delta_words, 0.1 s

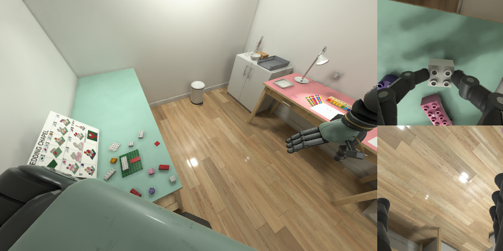R 448 400 226, 0 100 0, -94 0 34, 126, tips 0 -75 145, 23 74 147, 0 74 147, -23 74 147. L -576 755 38, 0 100 0, -85 0 -52, 25, tips 0 23 144, 23 -88 140, 0 -20 146, -23 -89 140. Base. Head 20 49. Camera 799, 0 75 66, 100 0 0

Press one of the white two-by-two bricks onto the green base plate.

R right 0 L up 14 away 1 tipaway 0 close 15t500477490i500502501m500535483r500505503 B500500500
